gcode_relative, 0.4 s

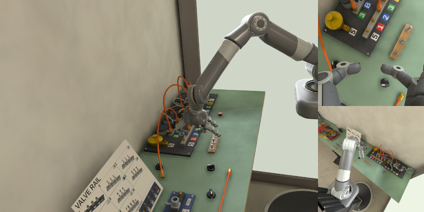R 640 248 154, 23 -29 -93, -91 -41 -9, 44, tips 0 -35 158, 30 124 157, 0 33 160, -30 124 157. Base. Camera 277 1547 1019, 33 -83 -46, -94 -31 -12

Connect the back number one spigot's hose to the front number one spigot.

G91 G1 X9.8 Y99.3 Z-17.4 A13.7 B10.2 C-10.6 S44.4
